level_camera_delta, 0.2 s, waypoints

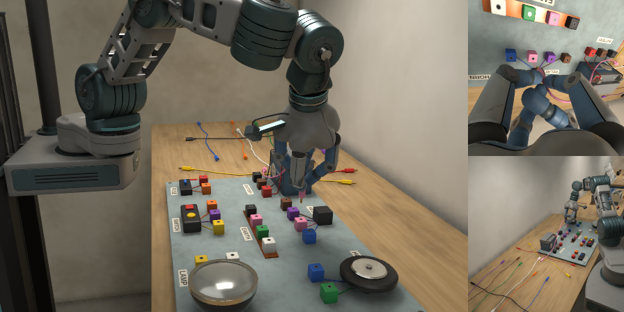R 129 270 695, 8 92 39, 37 -39 84, 0, tips 0 -21 157, 10 0 158, 0 -23 109, -10 0 158. Base. Camera 1247, 0 32 95, 100 -1 0

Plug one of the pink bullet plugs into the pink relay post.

R499520500499500500500t500501500i487500492m500500501r511500494 B500500500
